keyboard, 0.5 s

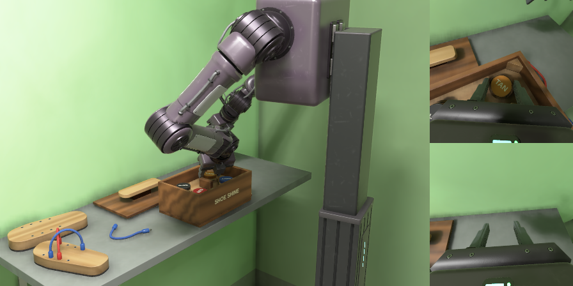R -24 578 1891, -53 72 45, 65 1 76, 53. L -19 637 1641, -24 74 62, 93 0 36, 53. Base. Camera 729, 0 31 95, 100 0 0

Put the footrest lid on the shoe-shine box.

R> a34 f3 s38 k1 q12 l3 L> a38 r46 s43 q7
